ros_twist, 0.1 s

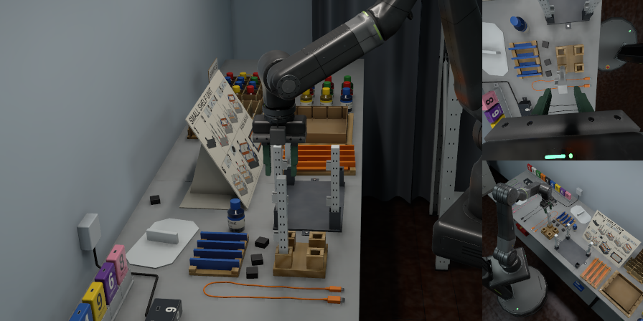R 444 313 263, 0 0 -100, -88 -47 0, 44. Base. Camera -358 1453 936, 57 -71 -42, -80 -60 -5

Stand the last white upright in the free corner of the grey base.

twist: {linear: {x: -0.005, y: -0.006, z: -0.096}, angular: {x: 0.00, y: 0.00, z: 0.00}}
gripper: {position: 0.044}
cmd_vel: {linear: {x: 0.000, y: 0.000}, angular: {z: 0.00}}
